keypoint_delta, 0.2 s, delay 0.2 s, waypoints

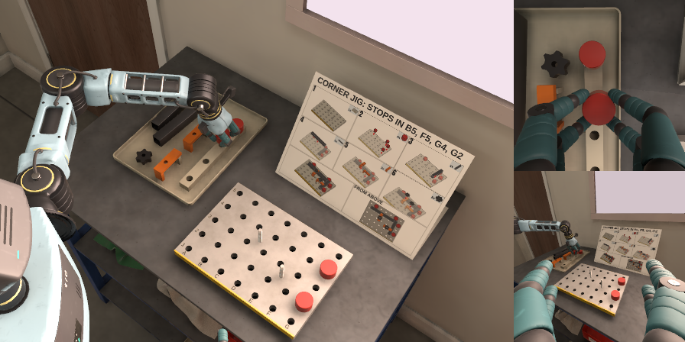R 12 871 279, 16 15 98, 99 2 -16, 112, tips 19 -66 131, 19 66 131, -19 66 131, -19 -66 131. L -88 1116 930, 16 96 22, 81 0 -59, 22, tips 19 18 131, 19 -20 131, -19 -16 130, -19 15 130. Base. Camera 1192, 0 81 59, 100 0 0

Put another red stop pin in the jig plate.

R500500500500500499500500499 L568479418487502487521502481t499486494i500525489m500519491r500482492 B500500500
